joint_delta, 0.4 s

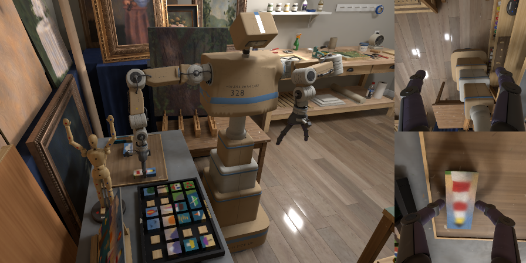R joints 29 94 -82 99 -36 -3 -85, 153 -584 775, 1 0 -100, -100 4 -1, 56, tips 0 -37 146, 0 36 147. L joints 110 7 -101 88 -83 20 -100, 396 104 1023, 0 0 -100, 0 -100 0, 126, tips 0 75 146, 0 -74 147. Torso joints 534. Base. Camera 1248 -594 1648, -83 23 -50, 25 97 2

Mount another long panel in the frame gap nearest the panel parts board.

R497494497493507498499501t500500500i500500500 B500500500
